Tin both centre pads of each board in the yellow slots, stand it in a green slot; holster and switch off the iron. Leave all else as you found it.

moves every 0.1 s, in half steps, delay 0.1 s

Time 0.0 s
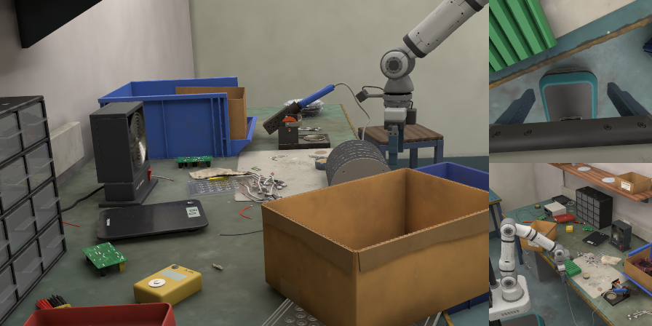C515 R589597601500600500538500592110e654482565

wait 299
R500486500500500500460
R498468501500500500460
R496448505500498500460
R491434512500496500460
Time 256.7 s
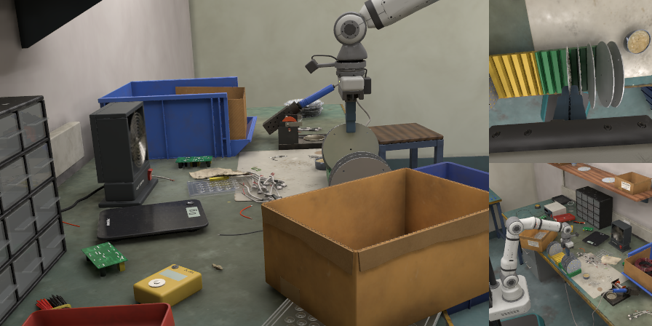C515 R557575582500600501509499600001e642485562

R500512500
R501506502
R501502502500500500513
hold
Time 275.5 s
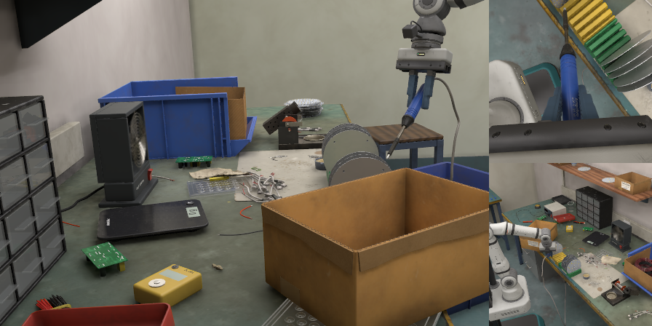C515 R594561575481596477422500562022e685482549

R475508487
R458514479
R450518475
R452518474
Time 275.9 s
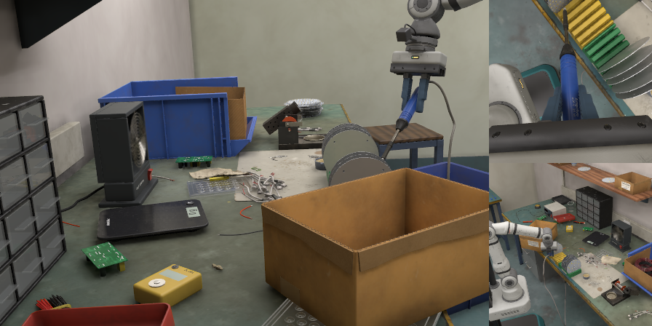C515 R587564572482596477422500562022e679481553

R459516476
R471512479
R481510485
R490506487
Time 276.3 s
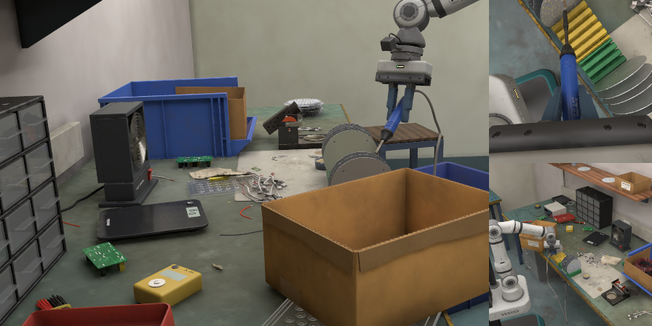C515 R580567568482596477422500562022e674481555

R493504488
R496502488
R500500490
hold
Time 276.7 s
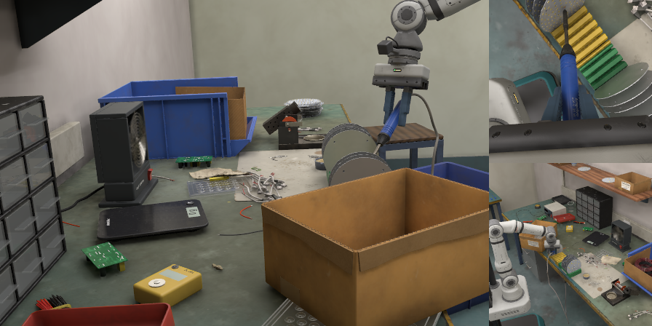C515 R578568565481596477422500563022e673481556

hold
hold
hold
hold
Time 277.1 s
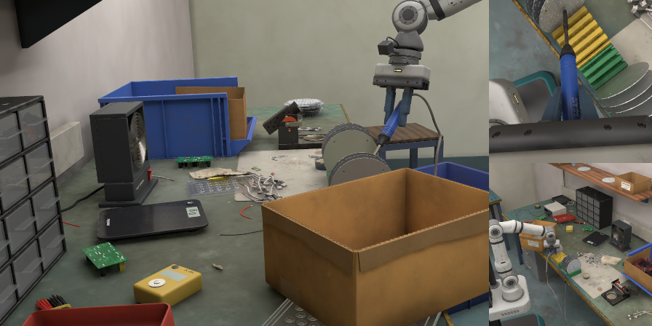C515 R578568565481596478422499563022e674481555

hold
hold
hold
hold
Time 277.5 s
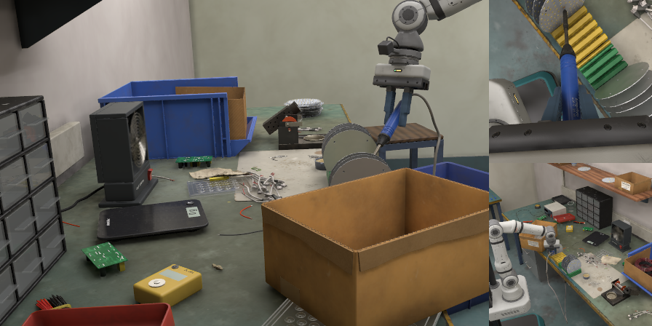C515 R578568565481596478422499563022e674481555

hold
hold
hold
hold
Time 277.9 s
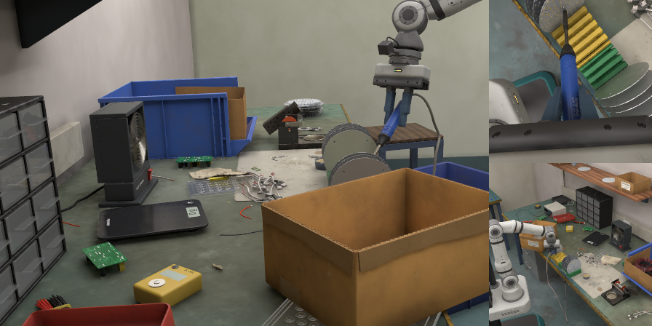C515 R578568565481596478422499563022e674481555

hold
hold
hold
R501500504
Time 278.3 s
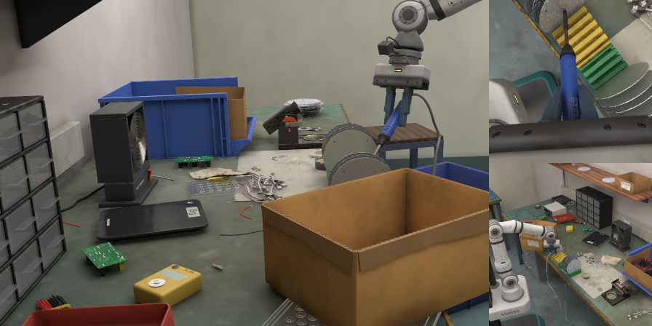C515 R578568565481596478422499563022e674481555

R502502509
R501508507499498498500
R500514503
R500514500
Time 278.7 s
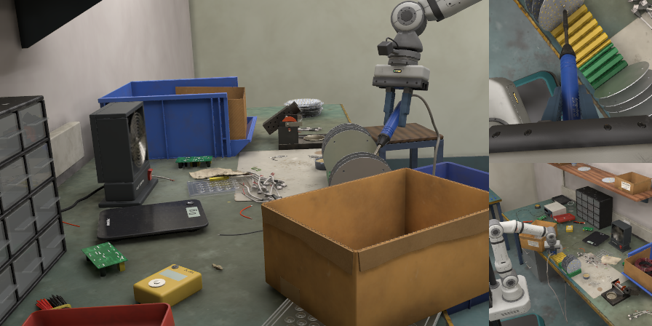C515 R578569566482596477422500562022e673481556

R500510497
R501504494
R499502493
R501500494
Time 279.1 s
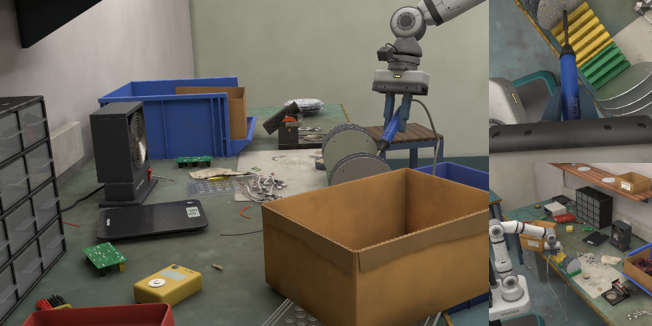C515 R578571565482596478422500562022e672481556

hold
hold
hold
hold
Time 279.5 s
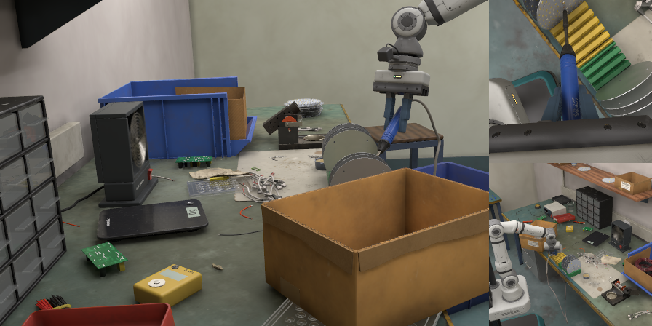C515 R578572565482596478422500563022e672481556

hold
hold
hold
hold
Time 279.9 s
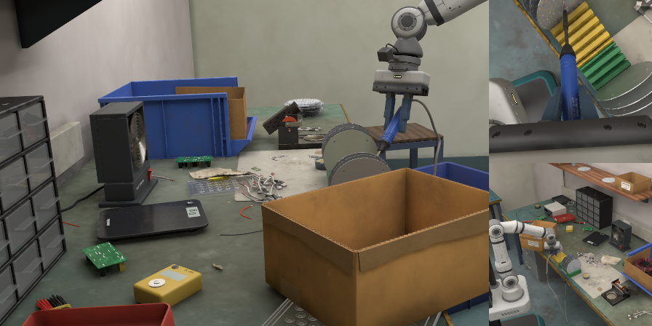C515 R578572565482596478422500563022e672481556

hold
hold
hold
hold
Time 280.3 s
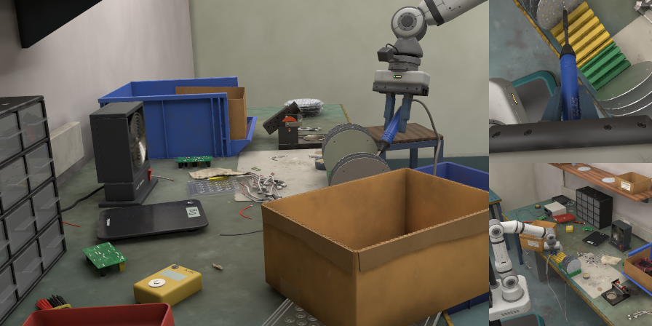C515 R578572565482596478422500563022e672481556

hold
hold
hold
R501496504
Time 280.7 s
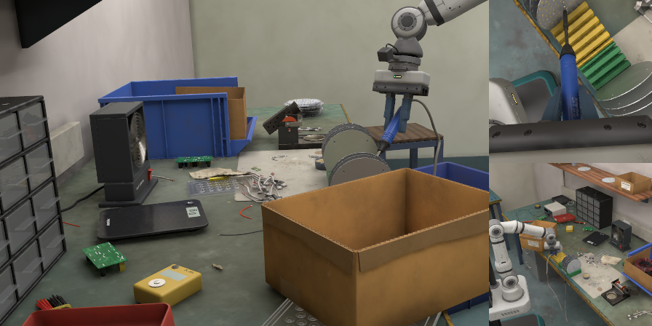C515 R578572565482596478422500563022e672481556

R504494512
R513490517
R525484519
R537476522
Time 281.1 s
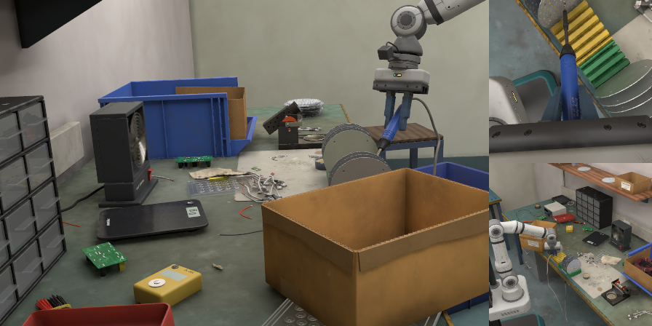C515 R579571567482596477421500562022e673481556

R545472526
R548468529
R545470526
R535478519
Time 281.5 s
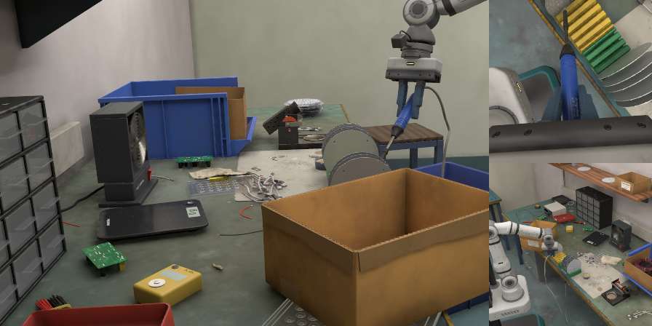C515 R588565572482596477422500562022e681481552

R523484513
R511492507
R504496502
hold
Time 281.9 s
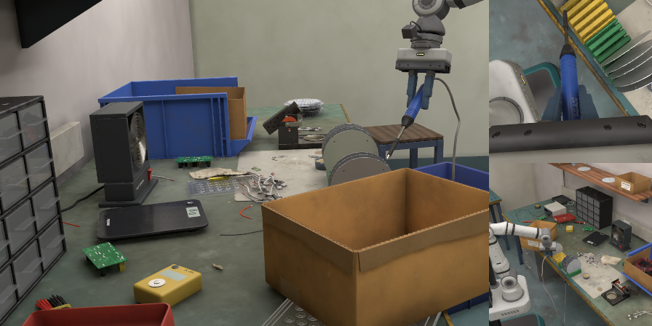C515 R594561575482596477422500562022e685482549

hold
R500500500
hold
hold
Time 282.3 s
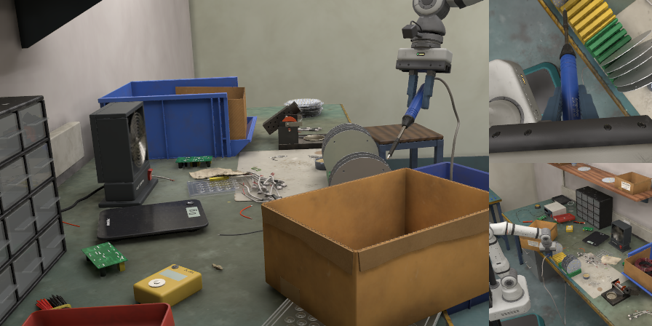C515 R594561575482596477422500562022e685482549

hold
hold
hold
hold
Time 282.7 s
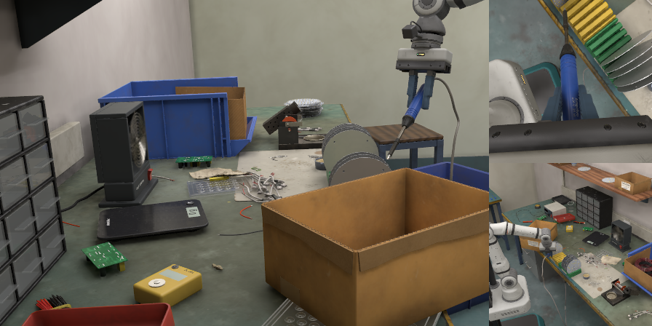C515 R594561575482596477422500562022e685482549

hold
hold
hold
hold
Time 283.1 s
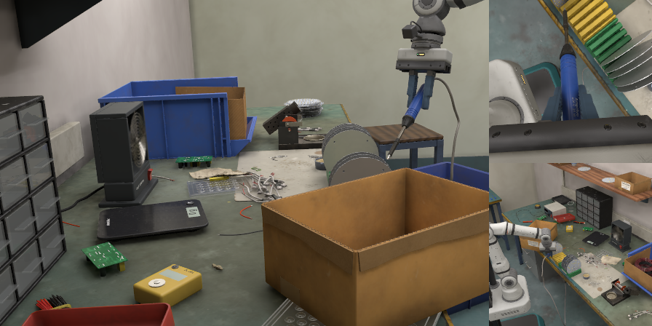C515 R594561575482596477422500562022e685482549

hold
hold
R504494515
R509490531
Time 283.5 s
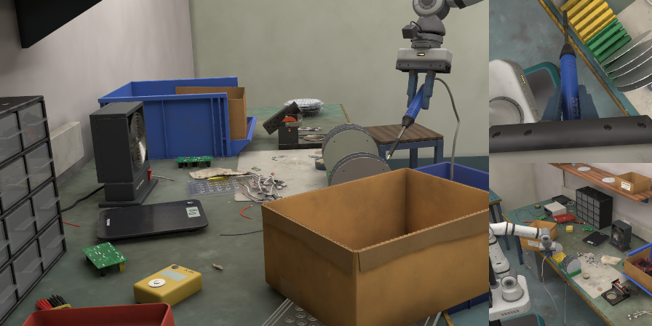C515 R594561576482596477422500562022e685482549

R516484551501502502500
R521480567503504500500
R528476582503504500500
R528474592503504500500
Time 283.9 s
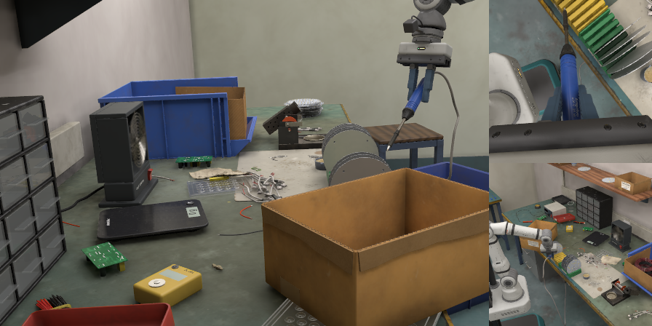C515 R597558585481596478422499563022e683482547

R528474595503504500500
R525478594506504501500
R522482594506506501500
R521486595506508501500
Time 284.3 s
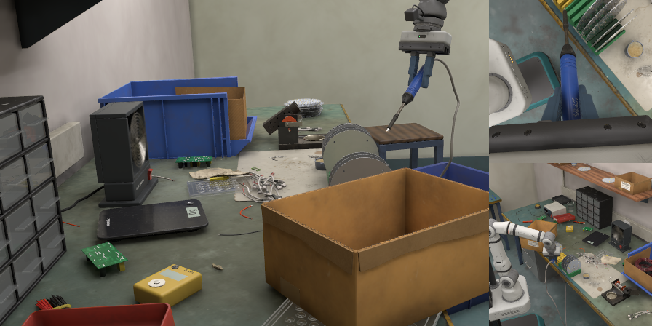C515 R603553608479596481425497566022e674481550

R516488596507508502500
R515490595507508502500
R513490591507510502500
R511492590510510503500
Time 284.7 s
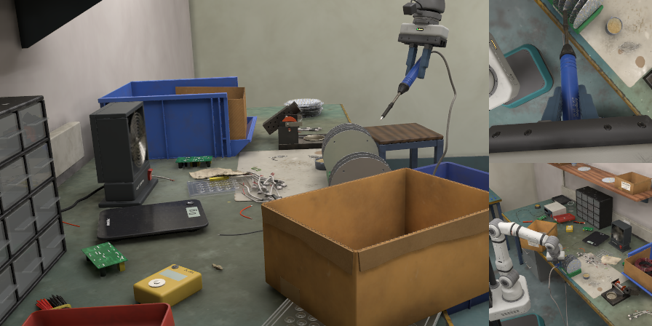C515 R607550625477596485428493569022e669481556

R507494588510510503500
R503494586510512503500
R499496584509514505500
R497496581511514504500
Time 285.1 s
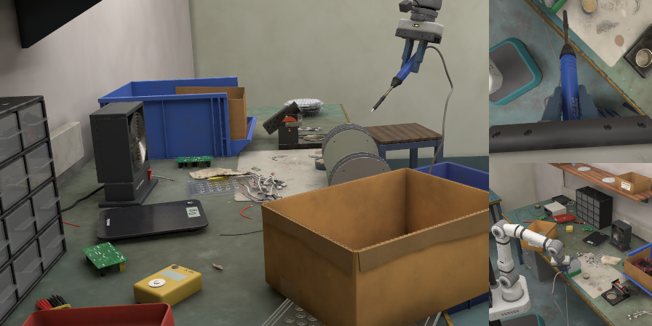C515 R608549647473596494435486575022e664482568

R494498578511516504500
R490502576512516506500
R487504571512516506500
R484504571512516506500
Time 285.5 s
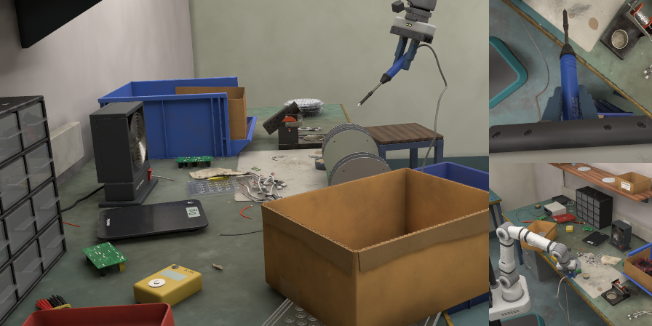C515 R607549664469595505445478580022e661483577

R483506569512518506500
R481508567513518507500
R479508567515518506500
R477508568514518505500
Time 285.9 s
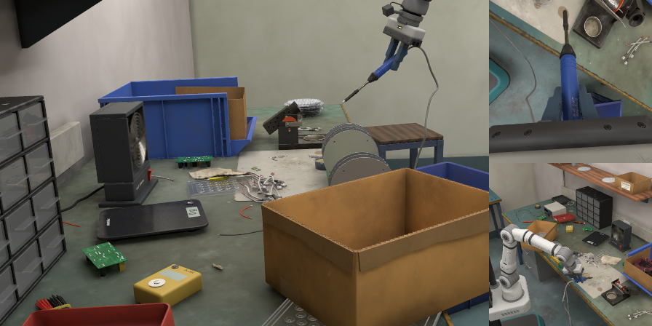C515 R603550677467593516455469584022e658485582

R476508567512518506500
R477510566512516506500
R475512565512516506500
R472512565512518506500
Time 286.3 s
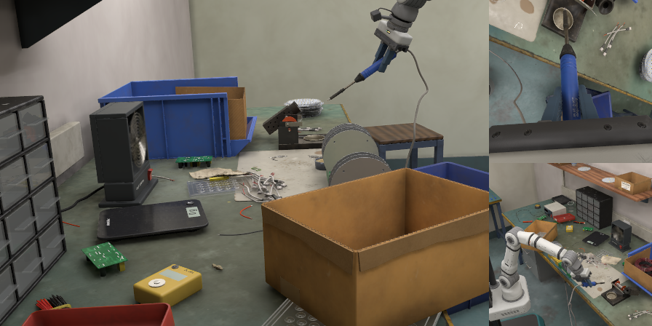C515 R598553693466589530469459586022e653488592

R471514560512516506500
R469516554512514506500
R463520541508510504500
R462522527504506502500
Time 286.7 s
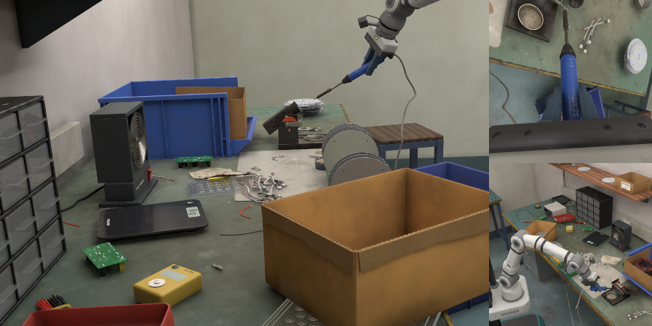C515 R592556705466585540480452585022e650492598

R468522514503504500500
R474516505
R486510501
R496502501
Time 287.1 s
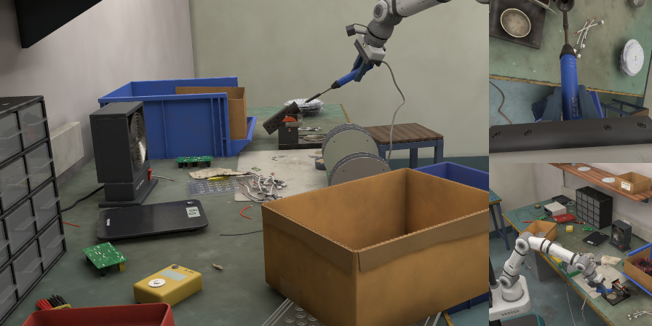C515 R585560709467584543483450585022e646495602

hold
hold
hold
hold
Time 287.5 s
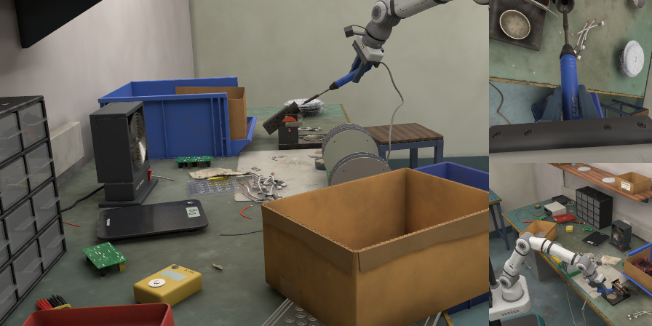C515 R584561709467584543483450585022e645495602

hold
hold
hold
hold
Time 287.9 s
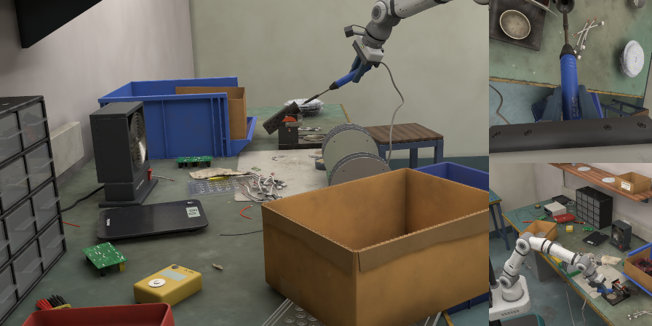C515 R584561709467584543483450585022e645495602

hold
hold
R488506501
R474512502
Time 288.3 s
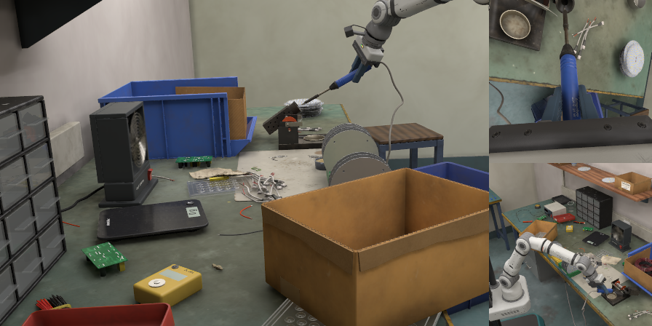C515 R584561709467584543483450585022e645495602

R458522505
R448526505
R442530507
R441530505
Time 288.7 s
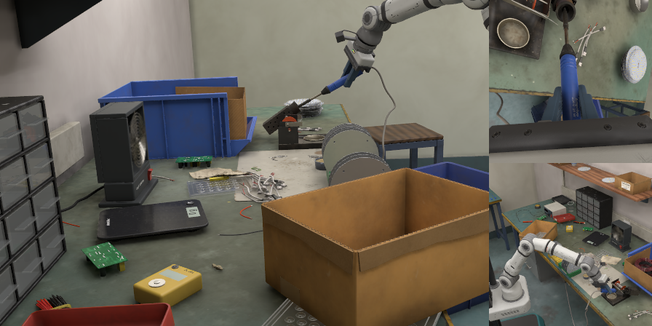C515 R576565710467584543483450585022e641498605

R442530507
R444528506501498502500
R451524505
R462518504
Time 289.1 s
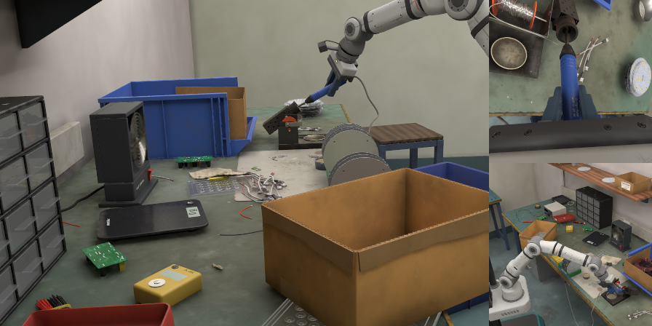C515 R563572711467584543483450585022e633504610

R474512502
R483506501
R487506500
R488504501
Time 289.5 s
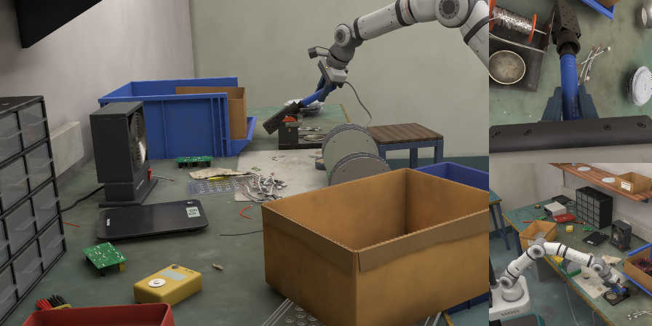C515 R557575712467584543483449584022e629508612

hold
R497500500500500500518
hold
hold
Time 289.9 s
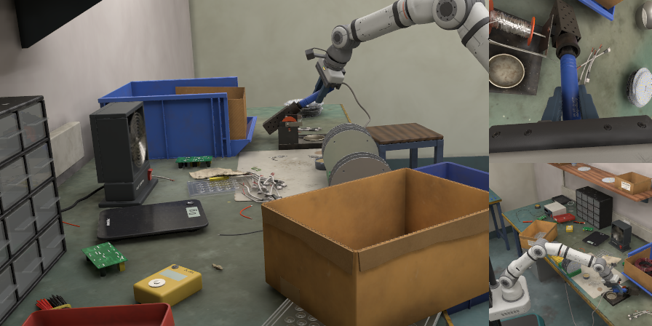C515 R555576712467584544483449584022e628509613

hold
hold
hold
hold
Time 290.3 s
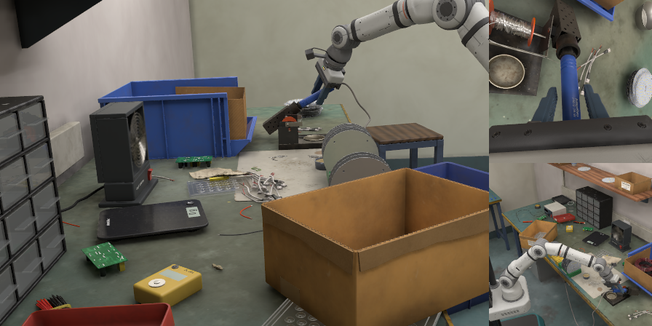C515 R555576712467584544483449584040e628509613

hold
hold
hold
hold
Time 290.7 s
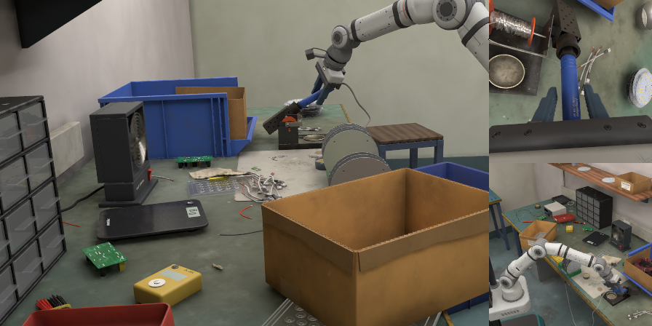C515 R555576712467584544483449584040e628509613

hold
hold
R507486492
R512472486
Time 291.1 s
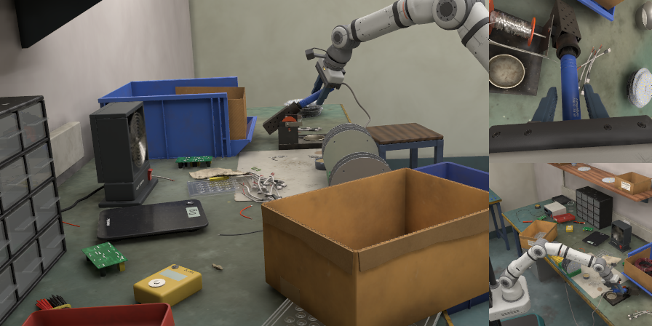C515 R555576712467584544483449584040e628509613

R520452474
R523442464500500500479
R521440446497502500500
R515452428495504496500
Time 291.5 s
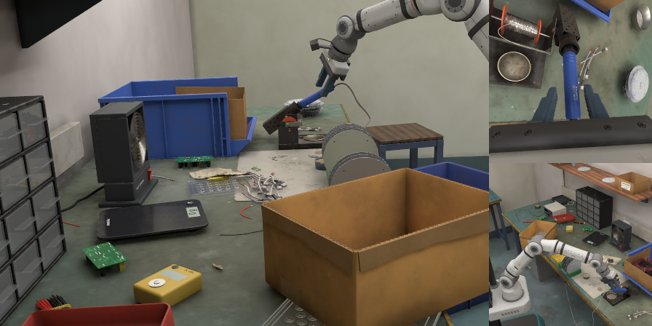C515 R559567707467583544483449584040e632503607

R506472410492504496500
R500488396491506495500
R497496391491506495500
R494500391489506496500
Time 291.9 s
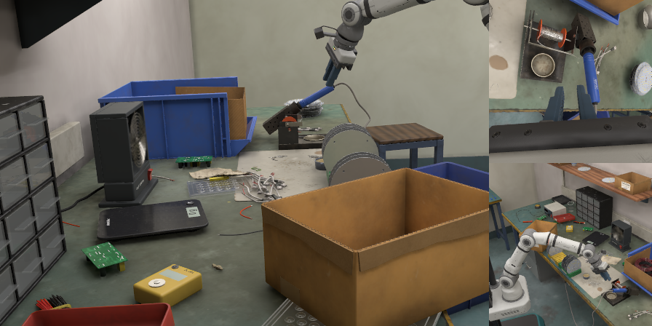C515 R561560685471587540485454588019e638492591

R495500392488508494500
R495500392488508494500
R496500390489506493500
R497500391491506495500
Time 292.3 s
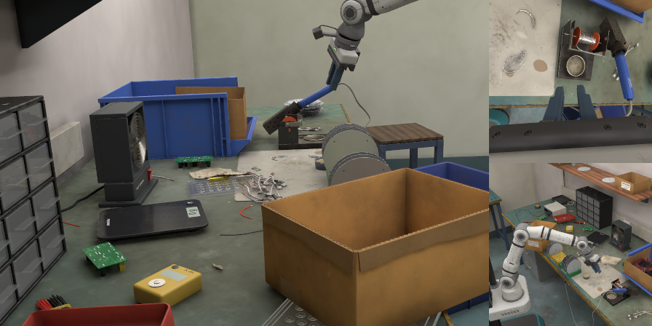C515 R560560665476590536488461591019e641488582

R495500392489506496500
R494500391488506494500
R494498391488506494500
R494498391488506494500
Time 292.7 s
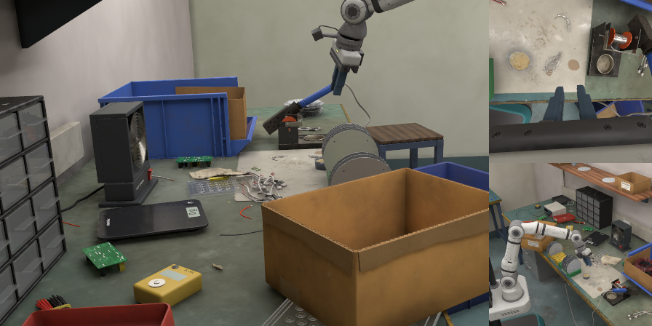C515 R559560638482594529491469595019e646485571

R497500391488508494500
R494500391489508496500
R494500391489506496500
R494500391488506494500
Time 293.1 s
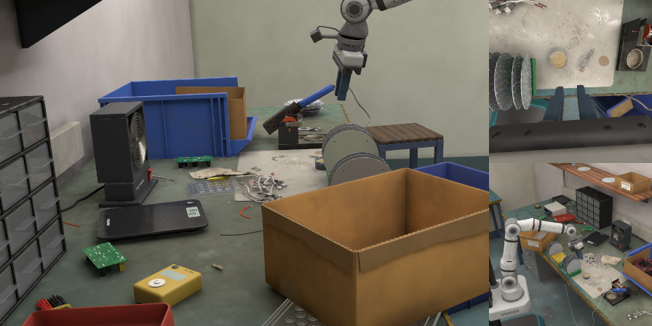C515 R558560615486596523496476597019e649483565

R494500391488506494500
R496498390489506496500
R496498390489506496500
R493500389488506494500
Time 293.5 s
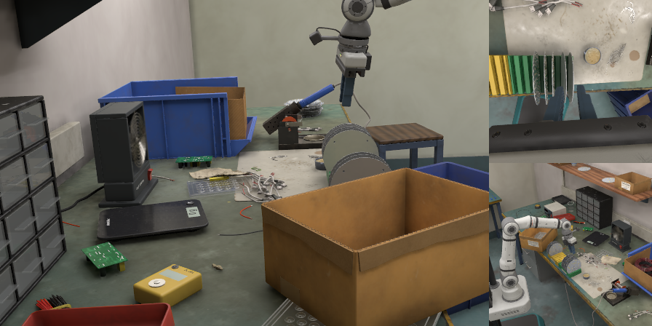C515 R557560591491598517500483599019e650483560

R491500391488506494500
R493500389488506494500
R494502391489508496500
R494506391491506495500
